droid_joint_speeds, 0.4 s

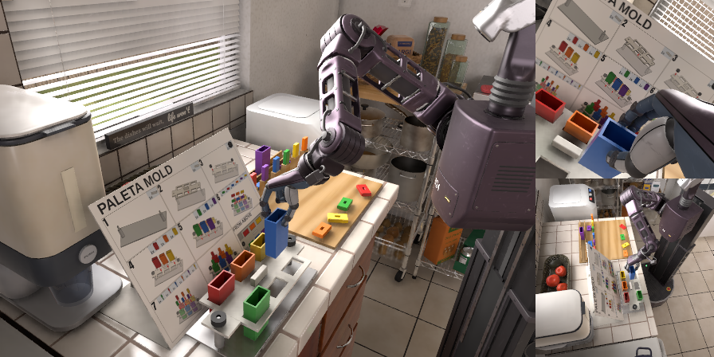R joints 124 1 -119 110 81 -74 141, 462 67 185, 8 15 -99, 86 -51 0, 21, tips 13 23 104, 20 57 105, 5 57 105, -8 35 47, -18 35 43. Torso joints 728. Base. Camera 473 739 643, 2 -88 -48, -100 -4 3

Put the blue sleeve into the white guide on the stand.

[-0.40, -0.30, 0.19, -0.36, -0.18, -0.27, 0.03, 0.92, 0.000, 0.000, 0.000, 0.000, 0.000, 0.000, 0.000, 0.000, 0.000, 0.000, 0.000, 0.000, 0.000, 0.000, 0.000, -0.001, 0.000, 0.000, 0.000]
